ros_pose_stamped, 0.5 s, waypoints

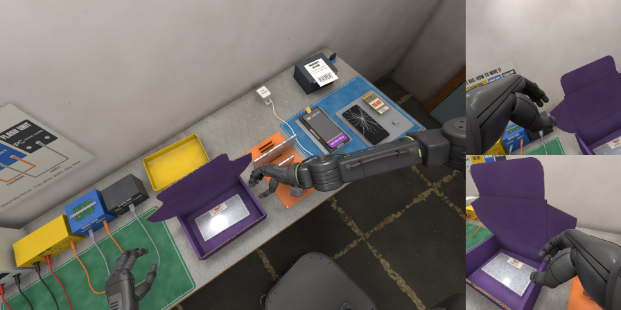R 484 -78 136, 7 67 -74, 100 -8 2, 28, tips 13 19 105, 17 59 105, 3 59 106, -11 60 102, -23 61 92. L 507 225 271, 37 -50 -78, -85 16 -50, 27, tips 13 -20 105, 18 -59 106, 3 -59 105, -10 -60 102, -23 -62 92. Base. Camera 341 44 808, 37 -20 -91, -67 -73 -11
right_pose: {position: {x: 0.4836, y: -0.0779, z: 0.1361}, orientation: {x: -0.684, y: -0.635, z: -0.270, w: 0.237}}
right_gripper: {position: 0.0277}
right_thumb: {thumb_x: 0.0130, thumb_y: 0.0189, thumb_z: 0.1047}
right_index: {index_x: 0.0173, index_y: 0.0593, index_z: 0.1055}
right_middle: {middle_x: 0.0030, middle_y: 0.0592, middle_z: 0.1058}
right_ring: {ring_x: -0.0107, ring_y: 0.0598, ring_z: 0.1019}
right_little: {little_x: -0.0228, little_y: 0.0612, little_z: 0.0921}
left_pose: {position: {x: 0.5067, y: 0.2249, z: 0.2705}, orientation: {x: -0.560, y: 0.760, z: -0.330, w: 0.001}}
left_gripper: {position: 0.0269}
left_thumb: {thumb_x: 0.0128, thumb_y: -0.0195, thumb_z: 0.1047}
left_index: {index_x: 0.0176, index_y: -0.0591, index_z: 0.1056}
left_middle: {middle_x: 0.0034, middle_y: -0.0591, middle_z: 0.1051}
left_ring: {ring_x: -0.0105, ring_y: -0.0600, ring_z: 0.1022}
left_little: {little_x: -0.0234, little_y: -0.0615, little_z: 0.0919}
base: {forward: 0.0000, left: 0.0000, turn_left: 0.000}

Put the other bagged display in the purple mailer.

right_pose: {position: {x: 0.5240, y: -0.1965, z: 0.1261}, orientation: {x: -0.683, y: -0.636, z: -0.271, w: 0.236}}
right_gripper: {position: 0.0275}
right_thumb: {thumb_x: 0.0130, thumb_y: 0.0188, thumb_z: 0.1047}
right_index: {index_x: 0.0173, index_y: 0.0599, index_z: 0.1054}
right_ring: {ring_x: -0.0109, ring_y: 0.0587, ring_z: 0.1023}
right_little: {little_x: -0.0228, little_y: 0.0614, little_z: 0.0921}
left_pose: {position: {x: 0.5065, y: 0.2253, z: 0.2711}, orientation: {x: -0.561, y: 0.760, z: -0.327, w: -0.001}}
left_gripper: {position: 0.0271}
left_thumb: {thumb_x: 0.0124, thumb_y: -0.0195, thumb_z: 0.1050}
left_index: {index_x: 0.0176, index_y: -0.0592, index_z: 0.1056}
left_middle: {middle_x: 0.0034, middle_y: -0.0595, middle_z: 0.1057}
left_little: {little_x: -0.0233, little_y: -0.0614, little_z: 0.0919}
base: {forward: -0.0001, left: 0.0001, turn_left: 0.000}
